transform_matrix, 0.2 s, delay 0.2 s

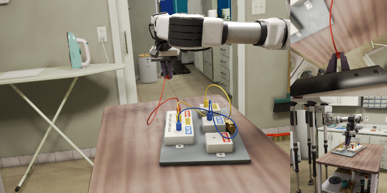R 598 -384 144, -9 -24 -97, 93 -35 0, 12. Base. Camera 762 861 420, -5 -96 -27, -99 8 -9
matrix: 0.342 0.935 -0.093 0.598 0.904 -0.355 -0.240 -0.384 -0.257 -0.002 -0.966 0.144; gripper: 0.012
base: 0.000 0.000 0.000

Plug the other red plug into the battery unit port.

matrix: 0.074 0.997 -0.010 0.593 0.991 -0.075 -0.112 -0.351 -0.112 -0.002 -0.994 0.197; gripper: 0.000
